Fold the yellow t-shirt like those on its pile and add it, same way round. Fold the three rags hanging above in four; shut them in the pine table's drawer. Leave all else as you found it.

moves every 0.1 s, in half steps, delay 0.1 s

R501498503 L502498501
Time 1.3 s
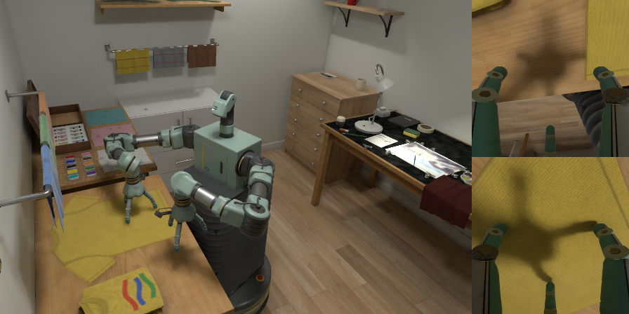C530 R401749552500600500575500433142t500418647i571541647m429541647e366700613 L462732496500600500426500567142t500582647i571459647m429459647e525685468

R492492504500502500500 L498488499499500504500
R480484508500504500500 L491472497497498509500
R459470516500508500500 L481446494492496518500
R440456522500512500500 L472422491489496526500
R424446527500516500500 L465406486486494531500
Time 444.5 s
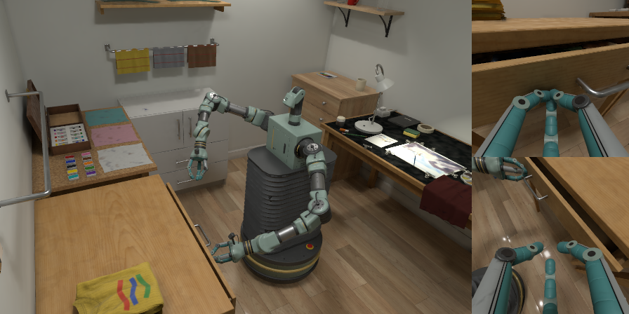C530 R462746616495573432416534543026t500479647i518511647m482510647e475684723 L485778511404526489477452585000t500505646i502496646m493498647e601734542

L454498474498496506500
L459498476
L463496477499498504500
L468496481
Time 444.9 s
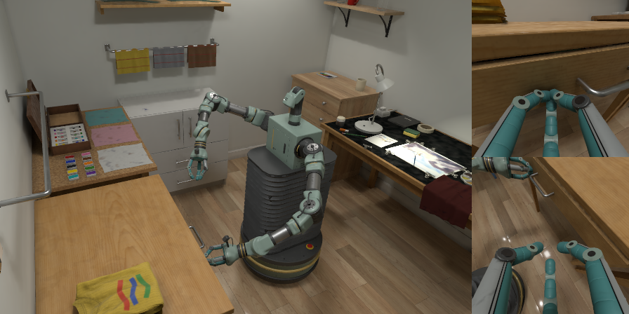C530 R462746616495573432416534543026t500479647i518511647m482510647e475684723 L479778508403523488478452585000t500505646i502496646m493498647e593735544

L474496483
L481494487
hold
hold
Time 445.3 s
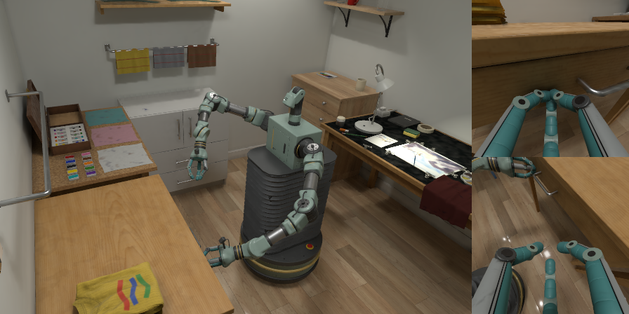C530 R462746616495573432416534543026t500479647i518511647m482510647e475684723 L476778506403523489479452585000t500505646i502496646m493498647e589735545

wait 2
L494494494502496501500
L490494492502494501500
L487494489502492501500
L485494487502492501500
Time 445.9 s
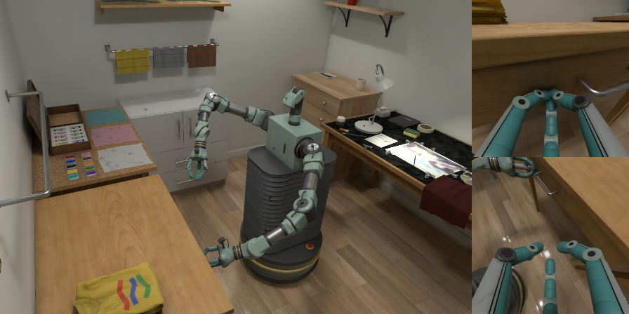C530 R462746616495573432416534543026t500479647i518511647m482510647e475684723 L475778506403523488478451584000t500505646i502496646m493498647e588736545

L484494486500490500500
L484494486501490498500
L484494486501490498500
L484494486501490498500m533517472
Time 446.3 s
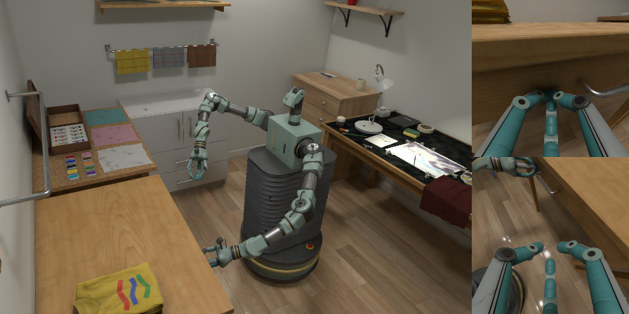C530 R462746616495573432416534543026t500479647i518511647m482510647e475684723 L473778504404524484474451583000t500505646i502496646m493498647e586736546

L483494488500490500500
L483494488500490500500
L483494488500488500500
L485494489
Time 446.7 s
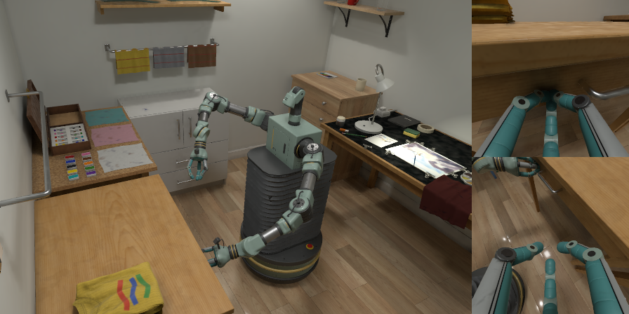C530 R462746616495573432416534543026t500479647i518511647m482510647e475684723 L470778503405524479470451582000t500505646i502496646m493498647e584737547

L485494489500490500500t500476484i473518476m531516474
L487494489500490500500t500482489i480514484m524512482
L487494489t500489493i487509491m516508489
L489494490t500496497i495504497m507504495
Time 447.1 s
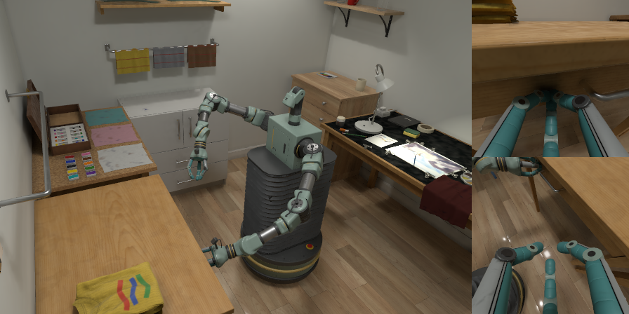C530 R462746616495573432416534543026t500479647i518511647m482510647e475684723 L469778502406524476467451581000t500506647i503496646m492498647e582738548

L489494490t500496497
L488494492500496500500t500485491i484511487m520510486
L490492492t500476484i474516476m530516475
L490492492t500474483i472518474m532516473
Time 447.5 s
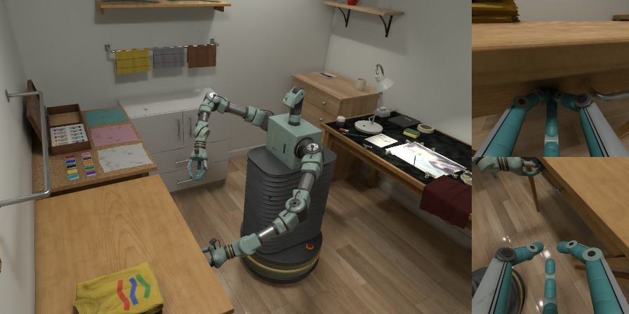C530 R462746616495573432416534543026t500479647i518511647m482510647e475684723 L467779501406524476466451581000t500506646i502496645m492499646e580738548

L492494493
L490494491m532515473
L489494488
L501498503500500500500t500475484
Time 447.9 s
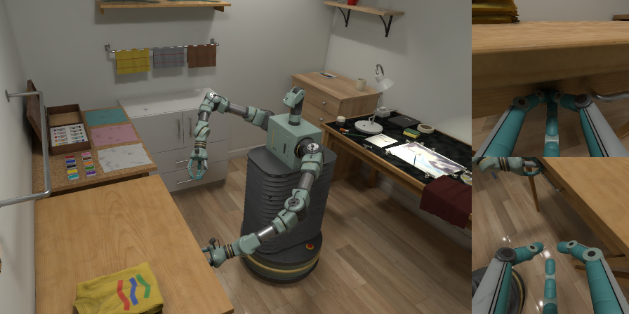C530 R463746616495573432416534543026t500479647i518511647m482510647e475684723 L467778501406524476467452581000t500506645i501495645m492499646e579738549

Li473519475m533515473
Lt500476484m532515473
Li474518475
Lt500477484m532514473
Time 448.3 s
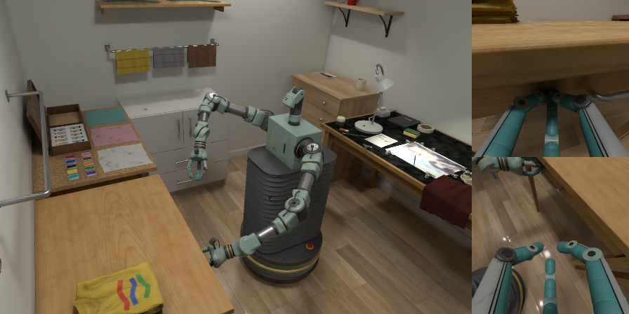C530 R462746616495573432416534543026t500479647i518511647m482510647e475684723 L467778501406524476467452581000t500505645i501495645m492499646e580738548

Lm531514473
Rt500496500i504502500m496502500 Lt500479485i476516476m530513475
R503496503t500487500i511507500m489507500 L507498504t500496494i492507490m514504488
R503496505t500480500i518511500m482511500 L514498509t500526501i522490501m484487500
R506494508t500478500i520511500m481511500 L527498515t500544502i541479503m469479502
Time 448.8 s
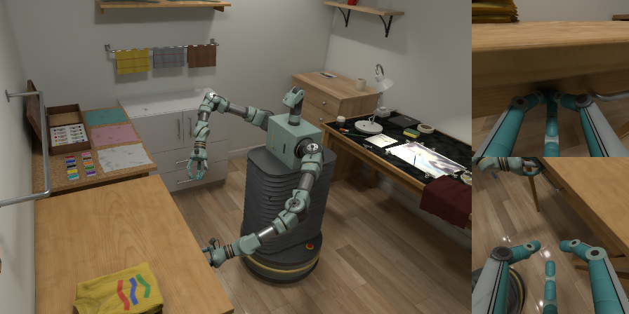C530 R462746616495573432416534543049t500466647i528516647m472516647e475684724 L468779501406524476467452581002t500510644i504494643m491498644e581738548

R508494509 L537496521t500539502i538480504m464476503
R510492509 L545494523t500522500i527486501m475485501
R510494509i503502500 L545494523t500507499i516493499m489493499
R507494511 L547494524i505498499
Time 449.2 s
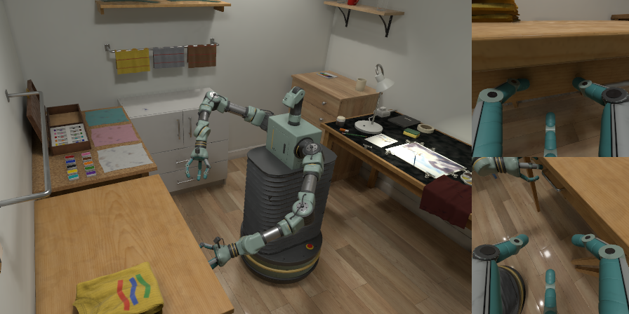C530 R463745617495573432416534543079t500452647i541523647m460523647e475683725 L474779504406524476466451581083t500550647i543474647m457476647e590742546

R509494511 L545492523t500499500
R509494511 L547492524t500499500i498501500m501500500
R509494511 L545490523
R509494511 L546488521m501501500
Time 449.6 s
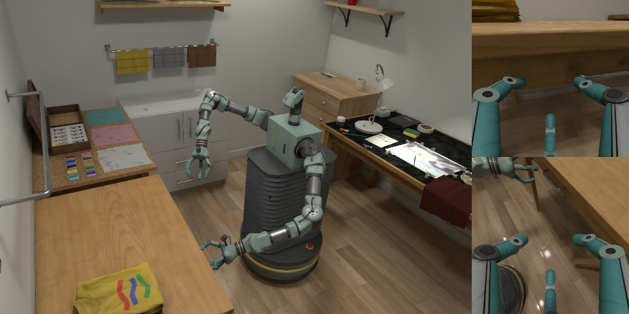C530 R465745618495573432416534543079t500452647i542524647m459524647e476682726 L481778507406524476466452581083t500549646i543475646m457475647e600745545

R509494511 L546488521i499501500
R509494511 L546486521t500499500i499501500m501501499
R509494511 L546486521
R507492511 L544484521i499501500m501500500
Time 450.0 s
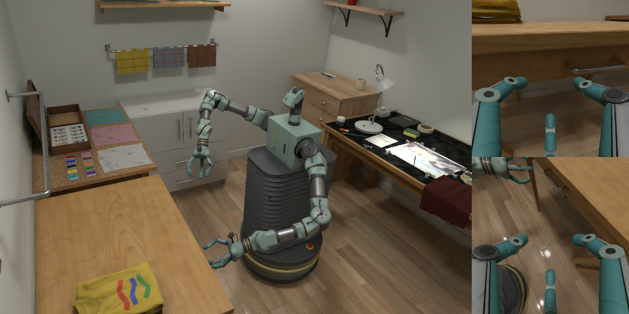C530 R466744620495573432416534543079t500452647i542524647m459524647e476681728 L488777510406524476466452581081t500549646i542475647m458476646e609748546

R508492509 L544484521
R508494509 L544484521
R510494509 L544482521e546514509
R509494511 L544482519e546510509
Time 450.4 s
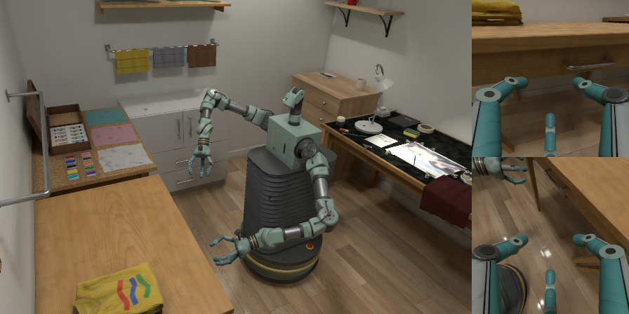C530 R467744621495573432416534543079t500452647i542524647m459524647e476681729 L494775513406524476466452581081t500548646i542476647m458476647e617749546

R509494511 L544480521
R507494511 L544480519
R507494511 L544478519
R507494511 L542478518
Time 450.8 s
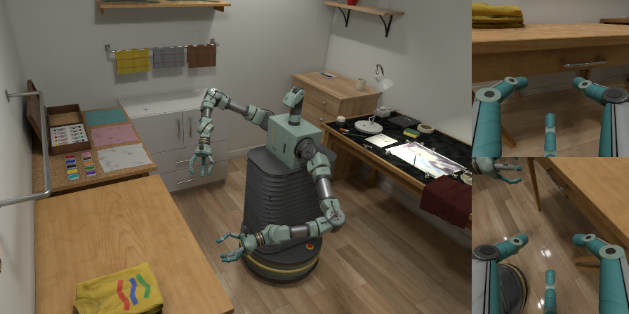C530 R468743622495573432416534543079t500452647i542524647m459524647e476680730 L501772515406524476466452581081t500548646i542476647m458476647e625750548

R509494511 L542476518
R509494511 L542476518
R508494509 L541476518e538494506
R506494508 L535478516e532498506
